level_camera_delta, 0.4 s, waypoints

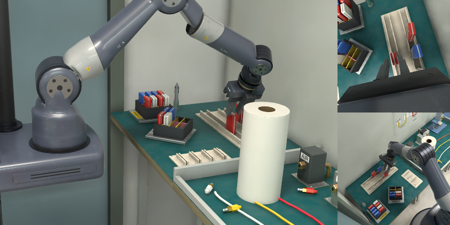R 224 588 1658, -22 86 47, 91 1 41, 27. Base. Camera 677, 1 34 94, 100 -3 0

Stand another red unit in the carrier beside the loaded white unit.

R498517506501501500497 B500500500
